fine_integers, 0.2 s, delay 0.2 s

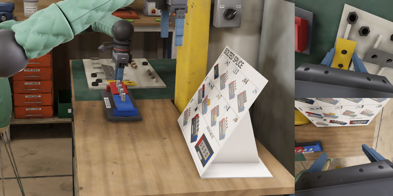R 605 -712 332, 0 0 -100, 0 -100 0, 110. L 607 -61 28, -8 1 -100, 4 100 0, 54. Camera 164 -1978 581, 27 91 -30, 96 -28 3
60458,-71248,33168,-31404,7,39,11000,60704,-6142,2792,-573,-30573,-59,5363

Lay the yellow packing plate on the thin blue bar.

60486,-71241,33153,-31412,10,50,11000,60600,-6504,6439,-378,-30606,-41,4361
